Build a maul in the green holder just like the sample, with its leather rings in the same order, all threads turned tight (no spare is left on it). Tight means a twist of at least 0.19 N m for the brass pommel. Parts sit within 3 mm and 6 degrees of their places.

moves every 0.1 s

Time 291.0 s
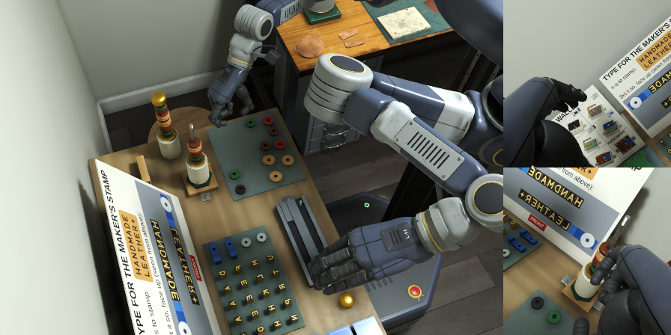C557 R490751446519595474422498437026t516518607i516575607m506544574r490540566l479539560e545720539 L538687330475597495595526519096t515512623i521394624m504394625r487393622l472396602e535657393

R531536501501482501500e517503504
R532536500501482501500
R532536500502481501500
R532536500502481501500
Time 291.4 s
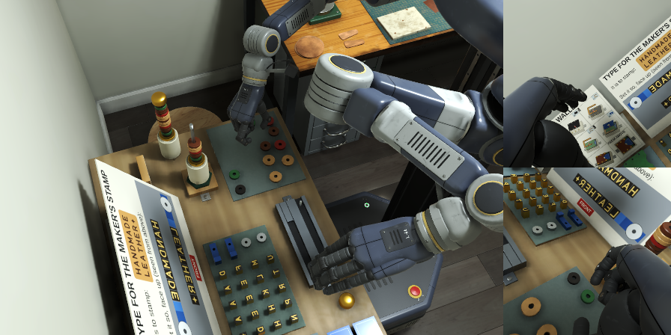C557 R504768446524595482443499418026t516518607i516575607m506544574r490540566l479539560e552721540 L538687330475597495595526519096t515512623i521394624m504394625r487393622l472396602e535657393

R531536500501482501500
R532536501501482501500
R531536501501482501500
R528532501501483501500
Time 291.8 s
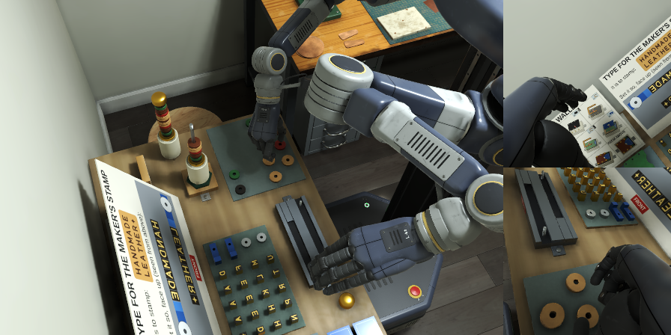C557 R517784447526596490467499406026t516518607i516575607m506544574r490540566l479539560e554722540 L538687330475597495595526519096t515512623i521394624m504394625r487393622l472396602e535657393

R524526500501486501500
R514515500501492500500
R505504500
hold
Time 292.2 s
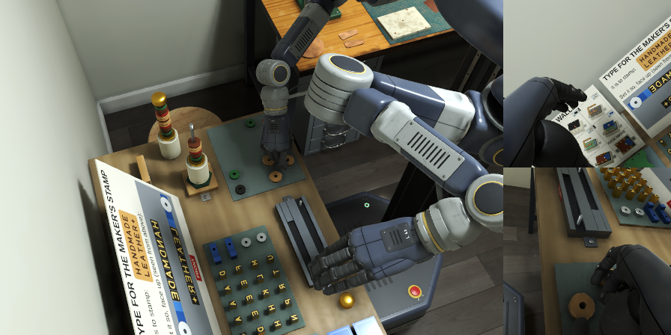C557 R523791448527596495480500402026t516518607i516575607m506544574r490540566l479539560e553723539 L538687330475597495595526519096t515512623i521394624m504394625r487393622l472396602e535657393

R501499500
R501501500
R502506500
R502511499
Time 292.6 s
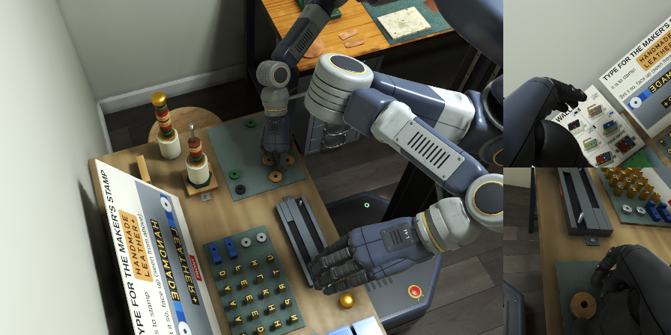C557 R524793448527596495480500402026t516518607i516575607m506544574r490540566l479539560e553723539 L538687330475597495595526519096t515512623i521394624m504394625r487393622l472396602e535657393

R502512499
R502511499
R501507500
hold
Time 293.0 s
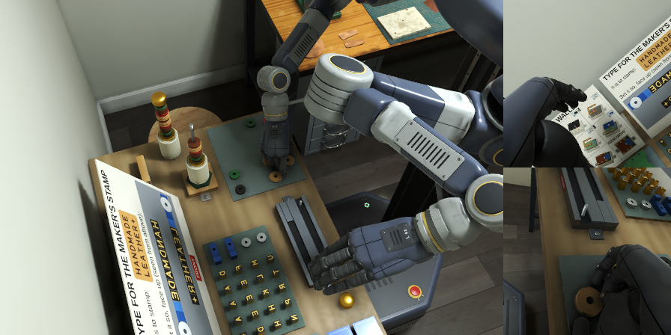C557 R524797447527596495480500402026t516518606i516575607m506544574r490540566l479539560e553725537 L538687330475597495595526519096t515512623i521394624m504394625r487393622l472396602e535657393

hold
Rt500504500i500496500
Rt500505500i500495500
hold
Ri500495500
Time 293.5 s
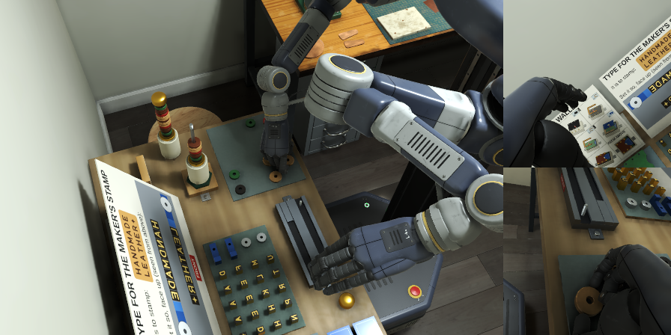C557 R524797448527596495480500402019t517522606i517571607m506544574r490540566l479539560e553725537 L538687330475597495595526519096t515512623i521394624m504394625r487393622l472396602e535657393

Rt500501500i500495500
hold
Ri500499499r500500499l500500499
Rt500504498i500497498m500500497r500500497l500500498
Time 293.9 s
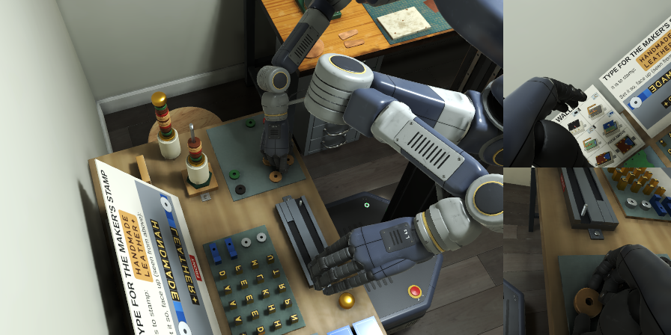C557 R524797447527596495480500402018t517523606i517568607m506544574r490540566l479539559e553725537 L538687330475597495595526519096t515512623i521394624m504394625r487393622l472396602e535657393

Rt500507498i501494497l501500497
Rt500505498i501495498m500500497r500500497
Rt501503499i501495499m500500497r500500497l501501497
Rt500502499i500496499m500500497r500500497
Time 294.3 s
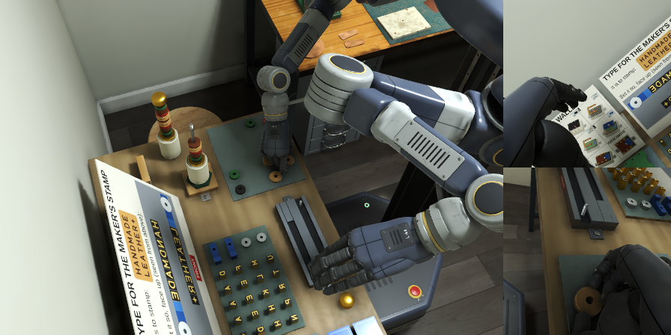C557 R524797447527596495480500402016t517524606i517568608m506544570r490540562l479539556e553725537 L538687330475597495595526519096t515512623i521394624m504394625r487393622l472396602e535657393

Rm500500497r500500497l500500498
R501499500m500500497r500501497l500500498
R500493499m500500497l500501498
R498486499
